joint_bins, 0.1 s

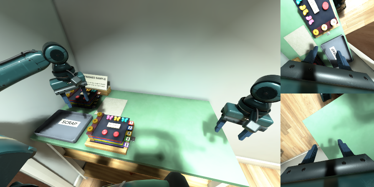R joints 100 55 -102 110 94 -84 64, 434 -240 938, 1 0 -100, 16 99 0, 68. L joints 69 80 -55 114 93 -104 88, 372 389 994, -1 -1 -100, -82 57 0, 60. Torso joints 367. Base. Camera 112 25 1308, 76 22 -61, 28 -96 0

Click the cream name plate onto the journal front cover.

128 128 128 128 128 128 128 157 128 131 129 127 128 129 118 139 128 128 128 128
